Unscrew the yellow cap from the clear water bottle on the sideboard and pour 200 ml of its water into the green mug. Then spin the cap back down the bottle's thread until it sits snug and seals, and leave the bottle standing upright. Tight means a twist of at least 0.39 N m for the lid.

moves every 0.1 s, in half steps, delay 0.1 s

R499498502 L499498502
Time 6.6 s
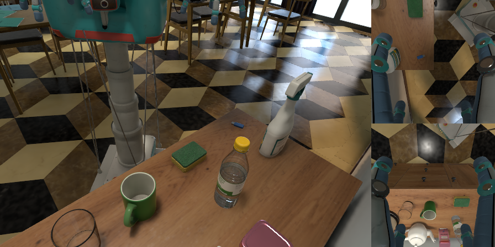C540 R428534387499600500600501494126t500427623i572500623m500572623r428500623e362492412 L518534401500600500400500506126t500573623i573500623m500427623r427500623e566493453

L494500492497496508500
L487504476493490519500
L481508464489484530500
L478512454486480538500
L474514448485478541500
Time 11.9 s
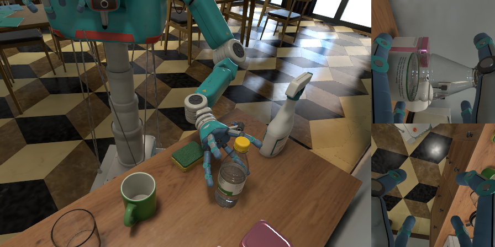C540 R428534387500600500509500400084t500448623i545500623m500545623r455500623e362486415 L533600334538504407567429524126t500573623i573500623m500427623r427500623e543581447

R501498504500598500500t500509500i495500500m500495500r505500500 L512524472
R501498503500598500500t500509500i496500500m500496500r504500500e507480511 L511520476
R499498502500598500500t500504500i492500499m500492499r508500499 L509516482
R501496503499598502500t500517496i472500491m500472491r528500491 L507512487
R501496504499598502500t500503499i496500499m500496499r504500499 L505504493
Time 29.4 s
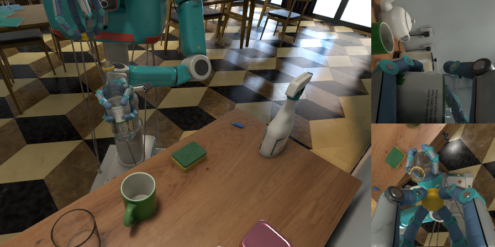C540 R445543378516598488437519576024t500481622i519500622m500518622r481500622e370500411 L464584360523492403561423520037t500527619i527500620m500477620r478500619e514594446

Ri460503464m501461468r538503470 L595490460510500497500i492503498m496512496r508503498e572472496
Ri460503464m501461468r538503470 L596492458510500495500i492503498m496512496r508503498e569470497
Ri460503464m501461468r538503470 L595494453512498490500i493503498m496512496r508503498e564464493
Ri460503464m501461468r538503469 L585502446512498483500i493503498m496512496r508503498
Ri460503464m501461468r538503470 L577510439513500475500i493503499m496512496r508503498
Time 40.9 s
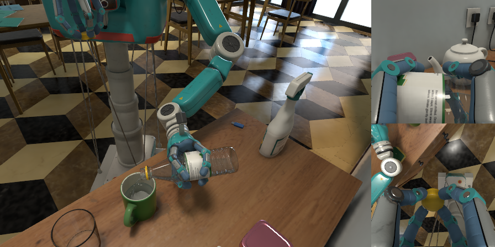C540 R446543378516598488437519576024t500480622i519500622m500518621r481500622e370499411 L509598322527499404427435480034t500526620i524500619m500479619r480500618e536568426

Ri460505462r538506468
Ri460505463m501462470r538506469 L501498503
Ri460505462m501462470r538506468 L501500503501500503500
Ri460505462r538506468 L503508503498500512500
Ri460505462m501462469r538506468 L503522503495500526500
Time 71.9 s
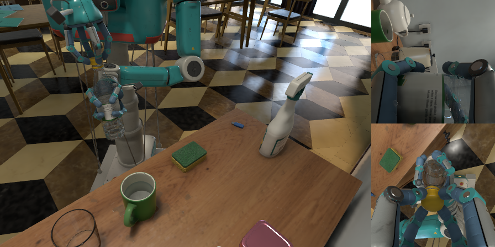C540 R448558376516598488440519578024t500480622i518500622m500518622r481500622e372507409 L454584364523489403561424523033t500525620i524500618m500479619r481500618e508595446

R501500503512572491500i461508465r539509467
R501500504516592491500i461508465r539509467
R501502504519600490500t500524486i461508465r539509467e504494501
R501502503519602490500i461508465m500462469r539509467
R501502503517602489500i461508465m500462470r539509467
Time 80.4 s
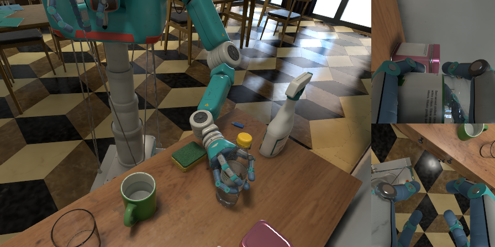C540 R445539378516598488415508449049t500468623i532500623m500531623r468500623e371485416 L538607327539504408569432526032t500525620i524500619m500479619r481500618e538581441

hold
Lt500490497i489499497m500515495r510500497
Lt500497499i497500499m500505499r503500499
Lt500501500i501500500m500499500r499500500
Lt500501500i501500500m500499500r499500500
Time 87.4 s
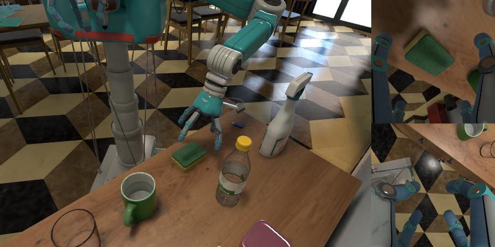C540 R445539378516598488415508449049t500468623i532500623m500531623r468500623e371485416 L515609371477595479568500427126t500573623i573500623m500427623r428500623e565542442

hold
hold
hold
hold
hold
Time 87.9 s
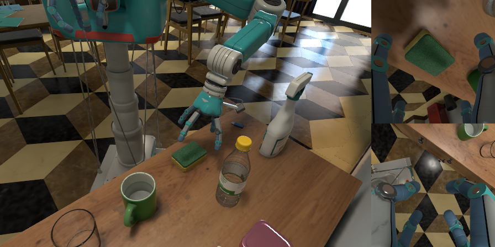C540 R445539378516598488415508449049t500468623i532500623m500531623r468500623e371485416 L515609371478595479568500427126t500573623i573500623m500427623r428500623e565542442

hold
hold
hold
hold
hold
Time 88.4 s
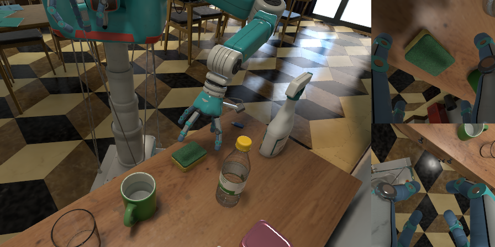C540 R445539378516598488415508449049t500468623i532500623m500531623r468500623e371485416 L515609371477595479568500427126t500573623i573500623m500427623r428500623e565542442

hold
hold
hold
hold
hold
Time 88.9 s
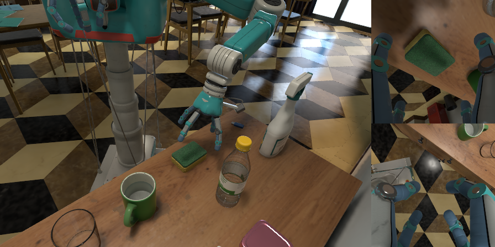C540 R445539378516598488415508449049t500468623i532500623m500531623r468500623e371485416 L515609371477595479568500427126t500573623i573500623m500427623r428500623e565542442

hold
hold
hold
hold
hold
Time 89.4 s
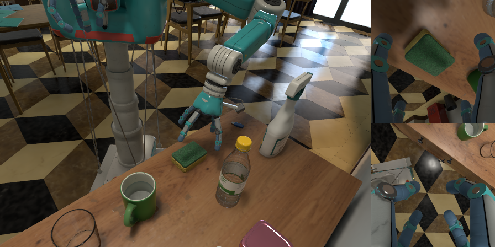C540 R445539378516598488415508449049t500468623i532500623m500531623r468500623e371485416 L515609371477595479568500427126t500573623i573500623m500427623r428500623e565542442

hold
hold
hold
hold
hold
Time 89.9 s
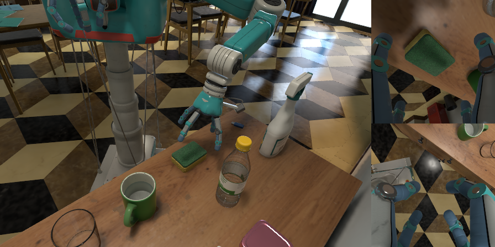C540 R445539378516598488415508449049t500468623i532500623m500531623r468500623e371485416 L515609371477595479568500427126t500573623i573500623m500427623r428500623e565542442

hold
hold
hold
L499508502t500493500i493500500m500507500r506500500
L499520504t500487500i488500500m500512500r512500500
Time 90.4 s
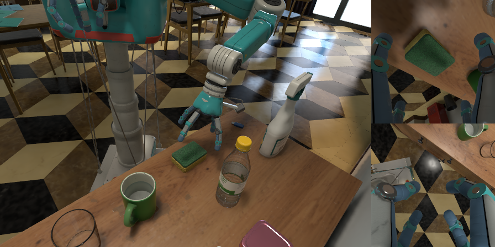C540 R445539378516598488415508449049t500468623i532500623m500531623r468500623e371485416 L515609371477595479568500427126t500572623i572500623m500427623r428500624e565542442

L499526504t500488500i489500500m500512500
L499528502t500491500i489500500m500511500r510500499
L497530501t500494500i489500500m500511500r510500499
L497530501t500495500i489500500m500511500r511500500
L499528502t500495500i490500500m500510500r510500500
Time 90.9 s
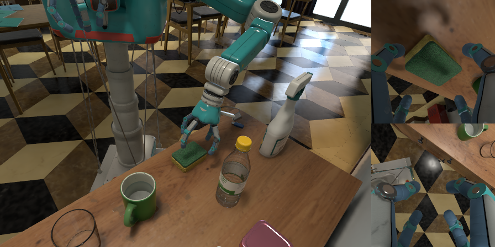C540 R445539378516598488415508449049t500468623i532500623m500531623r468500623e371485416 L514617372477595479568500427097t500556623i554500624m500446623r446500623e564546442

L499524502500502500500t500494500i496500500m500504500r505500500
L499520502t500493500i496500500m500504500r504500500
L499516502t500501500i496500500m500504500r504500500
L500512500t500495500i485500498m500516498r515500498
L500510500t500497500i499500500m500501500r501500500
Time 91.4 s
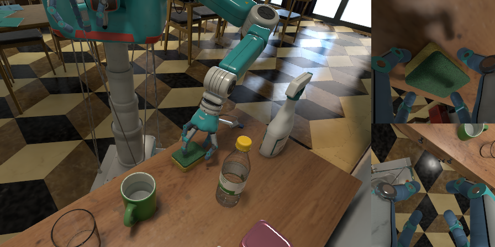C540 R445539378516598488415508449049t500468623i532500623m500531623r468500623e371485416 L514624372477595479567500426082t500550623i545500623m500455623r455500623e562550441

L501508503t500499500i501500500m500499500r499500500
L501506503t500499500i506500501m500493501r494500501
L499506502i504500500m500496500
L499506502
hold
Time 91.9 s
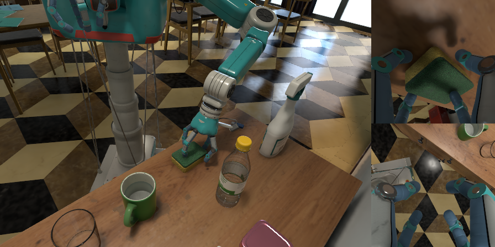C540 R445539378516598488415508449049t500468623i532500623m500531623r468500623e371485416 L514626372477595479567500426078t500546623i545500623m500455623r455500623e561552441

hold
Lr499500500
hold
Lt500496500i496500500m500504500r504500500
Lt500495500i495500500m500505500r505500500
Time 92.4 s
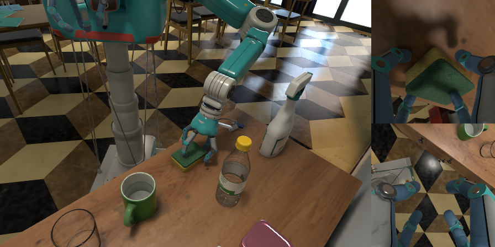C540 R445539378516598488415508449049t500468623i532500623m500531623r468500623e371485416 L514627372477595479567500426079t500546623i546500623m500455623r455500623e561552441

Lt500495500i495500500m500505500
Lt500495500i495500500m500505500r505500500
Lt500495500i495500500m500505500r505500500
Lt500495500i495500500m500505500
Lt500495500i495500500m500505500r505500500
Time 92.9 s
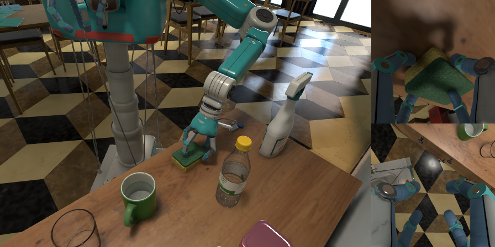C540 R445539378516598488415508449049t500468623i532500623m500531623r468500623e371485416 L514627372477595479567500426063t500538623i538500623m500462623r458500624e561552441

Lt500494500i495500500m500505500r505500500
Lt500494500i495500500m500505500
Lt500494500i494500500m500506500r506500500
Lt500493500i494500500
Lt500493499i494500499m500506499r506500499
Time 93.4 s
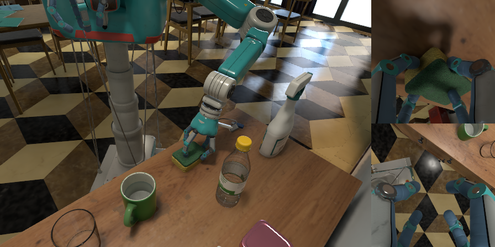C540 R445539378516598488415508449049t500468623i532500623m500531623r468500623e371485416 L514627372477595479567500426055t500533624i533500624m500465624r459500624e561552441

Lt500492499i494500499m500507499
Lt500494499i494500499r506500499
Lt500498499
Li494500500m500506500r506500500
hold
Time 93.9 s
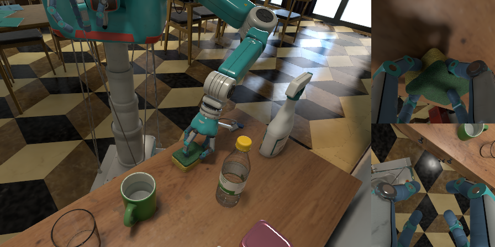C540 R445539378516598488415508449049t500468623i532500623m500531623r468500623e371485416 L514627372477595479567500426049t500530624i529500624m500467624r461500624e561552441

Li494500499m500507499
Lt500498499i492500499m500508499r506500499
Lm500509499r507500499
Li492500499m500503499
Lt500498499i497500498
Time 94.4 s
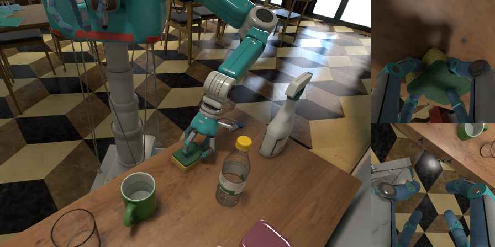C540 R445539378516598488415508449049t500468623i532500623m500531623r468500623e371485416 L514627372477595479567500426049t500531624i526500624m500470625r462500624e561552441

Li495500498m500506498r503500499
Lt500493498i489500496m500513496r509500498
Lt500489497i483500494m500519494r515500496
Lt500487496i481500492m500520493r518500495
hold
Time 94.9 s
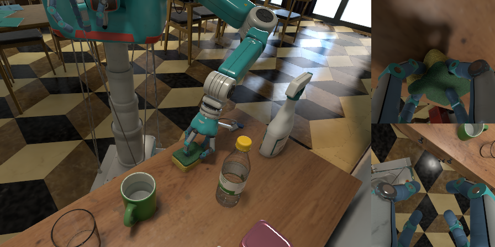C540 R445539378516598488415508449049t500468623i532500623m500531623r468500623e371485416 L514627372477595479567500426041t500528623i521500623m500474623r467500623e561552441

Lt500490497i486500494m500516494r513500496
Lr511500497
Lt500491497i487500495
Lm500514495r510500497
L498498499500498500500t500491497i487500494r510500497
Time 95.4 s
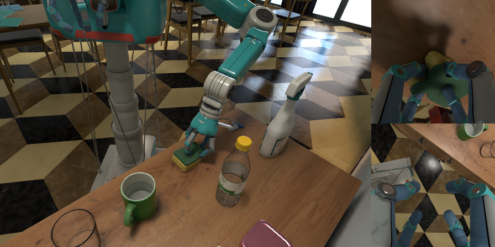C540 R445539378516598488415508449049t500468623i532500623m500531623r468500623e371485416 L514627372477595479567500426033t500525622i517500622m500478622r473500621e561552441

L491500497500490500500i487500494m500514494
L482500491500482500500r510500497
L472498488500476500500t500491497i486500494m500515494
L467500484500472500500
L464500483499468502500
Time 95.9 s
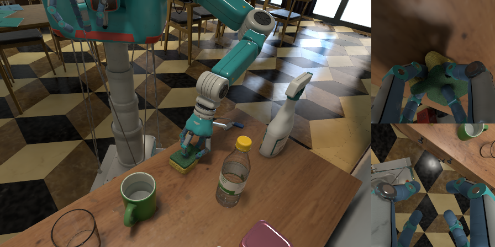C540 R445539378516598488415508449049t500468623i532500623m500531623r468500623e371485416 L510627369481595476578500437031t500523622i516500622m500479622r475500621e559554440

L464498483499466502500r510500497
L462498480502464501500
L462500480502466501500t500491497i486500493
L465500479500466500500m500515494
L467500480500468500500
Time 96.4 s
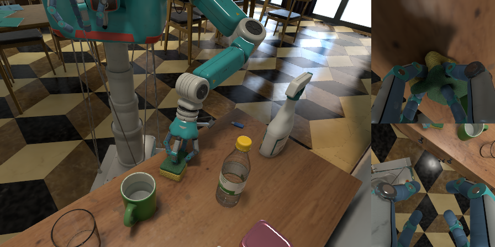C540 R445539378516598488415508449049t500468623i532500623m500531623r468500623e371485416 L500627364489595471594500465030t500523622i516500622m500480622r475500621e552559434

L470500477500470500500
L474500472500472500500r510500497
L483500464500476500500t500491496i485500493
L495500460500480500500
L505500457500488500500
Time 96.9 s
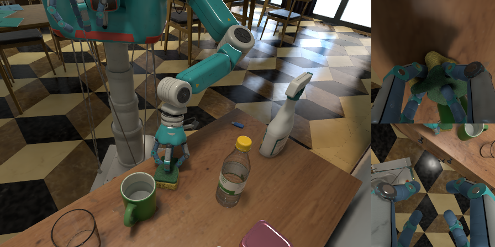C540 R445539378516598488415508449049t500468623i532500623m500531623r468500623e371485416 L494627356497595469600500491030t500523622i516500622m500480623r475500622e542563427

L513500458500494500500
L516500461
L516500461t500491497
L512500460500500500500
L510500459
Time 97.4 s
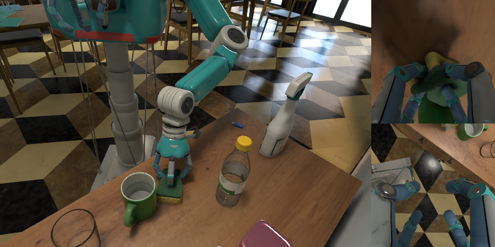C540 R445539378516598488415508449049t500468623i532500623m500531623r468500623e371485416 L497627345498595469600500495029t500522622i516500622m500480623r476500622e536562422

L512500462m500515493
L518500468m500516493r510500496
L525500494
L529500521
L522500544i485500493
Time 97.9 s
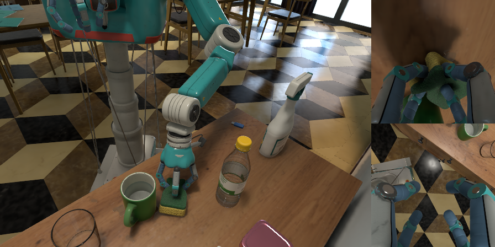C540 R445539378516598488415508449049t500468623i532500623m500531623r468500623e371485416 L501627339498595469600500495029t500522622i515500622m500480623r476500621e532561418

L511500559
L502502558
L498502552t500490496
L496500545
L499500538
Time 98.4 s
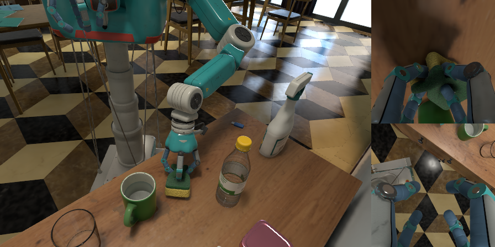C540 R445539378516598488415508449049t500468623i532500623m500531623r468500623e371485416 L502627352499595468600500496029t500522623i515500622m500480623r476500621e542562426

L500502523
Lr511500496
hold
hold
L497502501
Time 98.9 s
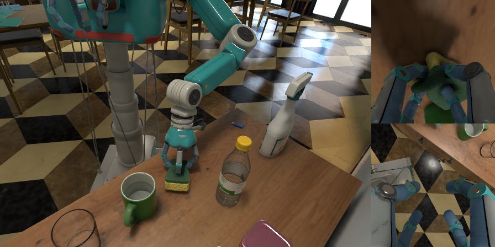C540 R445539378516598488415508449049t500468623i532500623m500531623r468500623e371485416 L502627355498595468600500495029t500522623i515500622m500480623r476500621e545563429

L489506496
L479510488
L473510480
L479508471504502501500
L489506466
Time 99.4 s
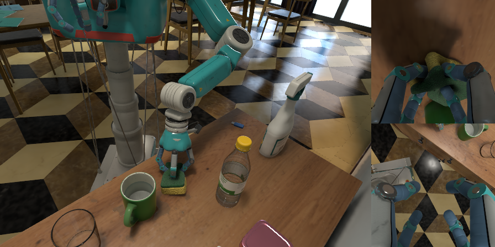C540 R445539378516598488415507449049t500468623i532500623m500531623r468500623e371485416 L498628352499595468600500496028t500522622i515500622m500481623r476500621e541563426

L498506463
L505506462
L507506462r510500497
L505504462
L504506465
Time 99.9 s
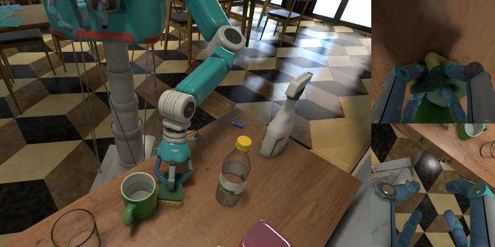C540 R445539378516598488415508449049t500468623i532500623m500531623r468500623e371485416 L497628342498595470600501495028t500522622i515500622m500481622r476500621e533562420

L503506469
L501506473
L502504477
L502506484
hold
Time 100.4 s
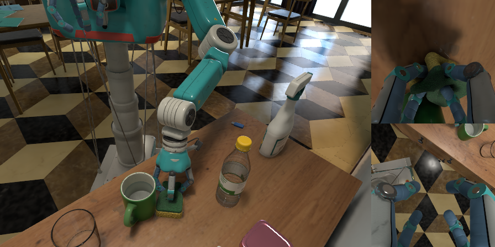C540 R445539378516598488415508449049t500468623i532500623m500531623r468500623e371485416 L497628335498595470600501495028t500522622i515500623m500481622r476500621e527561416

hold
L503504499
L502504505
L505506517
L504506529
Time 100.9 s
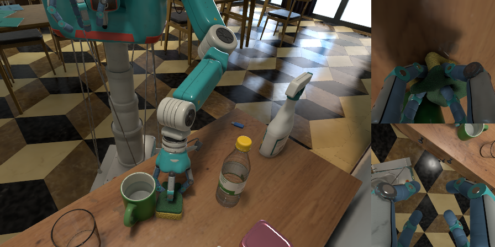C540 R445539378516598488415508449049t500468623i532500623m500531623r468500623e371485416 L497628335498595470600501495028t500522622i515500623m500481622r476500622e526560416

L505506540
L505506551
L505506557503500499500r511500496
L504506561i486500493
L501506558
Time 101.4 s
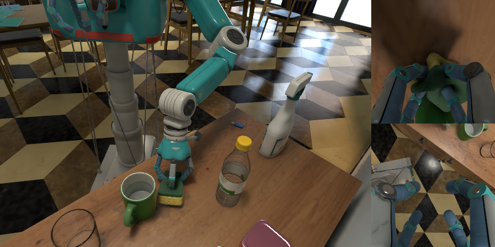C540 R445539378516598488415508449049t500468623i532500623m500531623r468500623e371485416 L498628346498595469600500495028t500522622i514500622m500480623r475500622e535563422

L498508552
L496508545
L498506535
hold
hold
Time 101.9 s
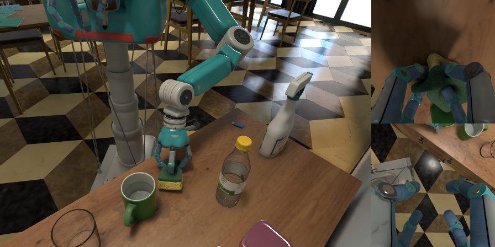C540 R445539378516598488415508449049t500468623i532500623m500531623r468500623e371485416 L497628356498595469600500495028t500522622i514500622m500480623r475500622e542564428

hold
L504486512503504499500
L508476524503508499500
L516478527502516501500
L522482523502526501500m500516493
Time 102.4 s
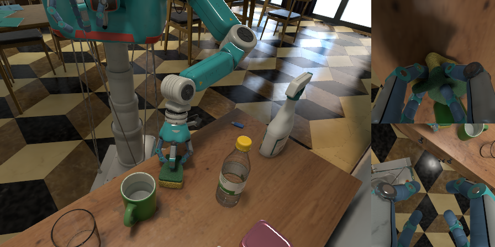C540 R445539378516598488415508449049t500468623i532500623m500531623r468500623e371485416 L498625359498595470600500491029t500522623i514500623m500480623r478500621e545563429

L526488522500532500500
L527490520500534500500t500490496
L527492520500534500500
L527494520500536500500i485500492
L529496521500534500500m500517492
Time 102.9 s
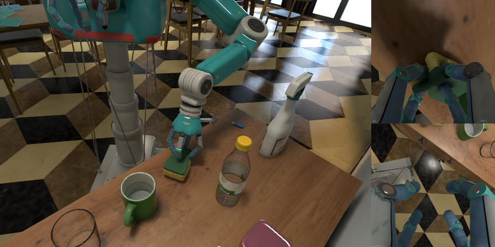C540 R445539378516598488415508449049t500468623i532500623m500531623r468500623e371485416 L505623365488596473592500461029t500522623i514500623m500480623r480500621e553558435

L527496520500534500500
L525496520499532502500
L524498517500530500500
L520500516498528499500
L519502513500524500500
